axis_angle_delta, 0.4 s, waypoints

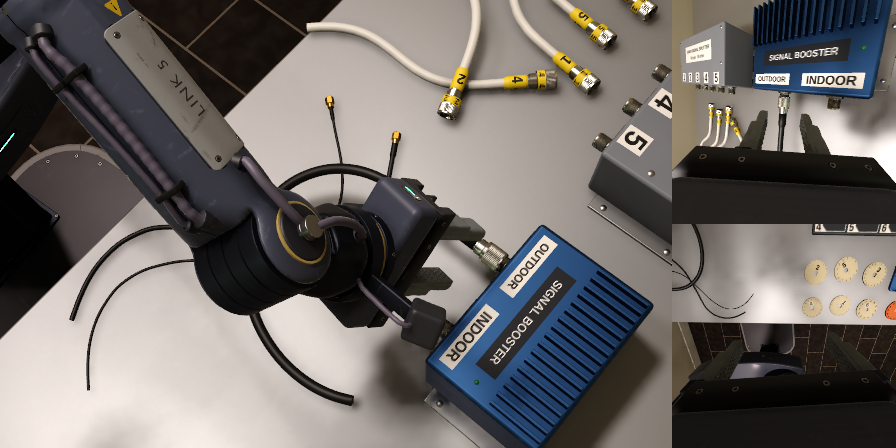R 375 -177 302, 0 0 -100, 0 -100 0, 110. L 634 193 89, 32 55 -77, -8 -79 -61, 42. Camera 753 -34 780, -29 26 -92, 81 58 -9

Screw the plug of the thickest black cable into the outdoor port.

right position: 0.0 0.0 0.0; rotation: -0.54 -0.84 -0.08 0.1
left position: -1.6 -0.8 5.8; rotation: -0.99 0.12 -0.01 13.4; gripper: 9.2
